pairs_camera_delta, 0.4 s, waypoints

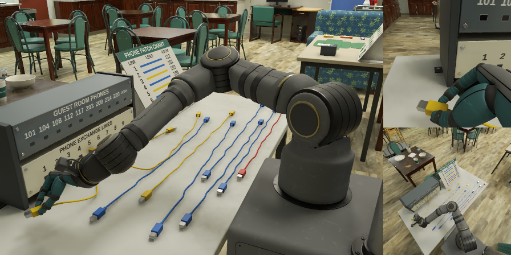R -316 166 721, -55 83 -6, -56 -33 76, 5, tips 13 27 104, 14 50 106, 6 38 52. Base. Camera 1312, 0 -92 -39

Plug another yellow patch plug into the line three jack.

position x=+46 y=-42 z=+63 rotation rx=-0.1 ry=+26.5 rz=+10.9 grip=-5 thumb thumb_x=+1 thumb_y=+10 thumb_z=-3 index index_x=+1 index_y=-10 index_z=-4 middle middle_x=+0 middle_y=+0 middle_z=+0 | base forward=+0 left=+0 turn_left=+0.0
